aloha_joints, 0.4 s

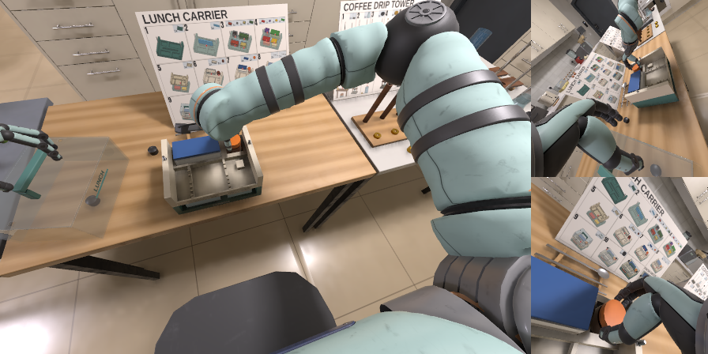R joints 108 41 -96 106 91 -99 148, 539 -58 100, 0 0 -100, 92 -39 0, 42, tips 13 11 104, 18 65 105, 3 65 105. L joints 136 106 -123 124 126 -50 -1, 450 283 213, 0 0 -100, -67 74 0, 61, tips 13 -3 104, 18 -76 105, 3 -76 106. Torso joints 170. Base. Camera 181 -21 508, 47 -19 -86, -28 -96 6
[2.371, 1.850, -2.147, 2.171, 2.198, -0.877, -0.016, 0.75, 0.013, -0.003, 0.104, 0.018, -0.076, 0.105, 0.003, -0.076, 0.106, 1.883, 0.708, -1.681, 1.847, 1.580, -1.736, 2.592, 0.52, 0.013, 0.011, 0.104, 0.018, 0.065, 0.105, 0.003, 0.065, 0.105, 0.170, 0.000, 0.000, 0.000]

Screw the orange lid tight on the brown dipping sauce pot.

[2.370, 1.849, -2.147, 2.171, 2.197, -0.876, -0.015, 0.75, 0.013, -0.003, 0.104, 0.018, -0.076, 0.105, 0.003, -0.076, 0.106, 1.882, 0.708, -1.681, 1.847, 1.580, -1.736, 2.592, 0.62, 0.013, 0.008, 0.105, 0.018, 0.070, 0.105, 0.004, 0.070, 0.105, 0.170, 0.000, 0.000, 0.000]
